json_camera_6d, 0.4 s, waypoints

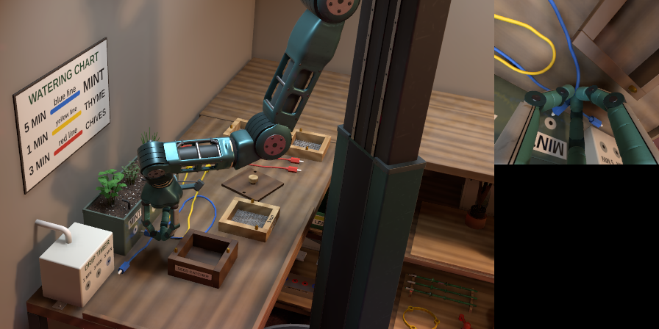R -205 167 1664, -5 90 43, -15 42 -89, 1, tips 0 -12 154, 6 4 152, -6 3 153. Base. Camera 1042, 6 -86 -50
{"arm": {"position": [-0.205, 0.167, 1.664], "rotation": [0.988, 0.111, -0.110, -0.147, 0.422, -0.894], "gripper": 0.001, "thumb": [0.000, -0.012, 0.154], "index": [0.006, 0.004, 0.152], "middle": [-0.006, 0.003, 0.153]}, "base": [0.000, 0.000, 0.000]}

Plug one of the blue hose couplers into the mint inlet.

{"arm": {"position": [-0.214, 0.162, 1.661], "rotation": [0.991, 0.099, -0.092, -0.126, 0.425, -0.896], "gripper": 0.001, "thumb": [0.000, 0.001, 0.147], "index": [-0.004, -0.003, 0.145], "middle": [0.008, -0.005, 0.144]}, "base": [0.000, 0.000, 0.000]}
